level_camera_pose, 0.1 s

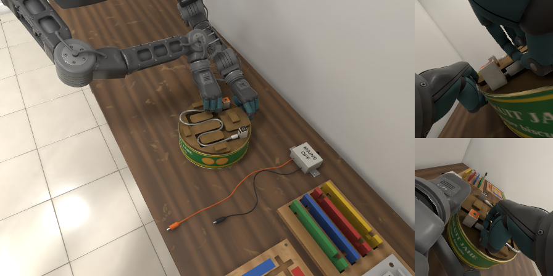R 39 753 696, 6 98 -17, 36 -18 -91, 0, tips 18 37 106, 20 53 108, 7 43 68, -10 40 60. L 157 782 679, 26 83 -50, -39 56 73, 0, tips 17 -42 105, 19 -51 108, 7 -45 63, -10 -43 56. Base. Camera 826, 2 79 61, 100 -3 0
R510688424506598483536482409000t500500500i500500500m500500500r500500500 L539695420526583450461556573000t500500500i500500500m500500500r500500500 B500500500

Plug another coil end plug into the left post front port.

R510688424506598483537482409000t502516491i502485490m500500497r500501498 L538696419526583450462556573000t503486490i503516489
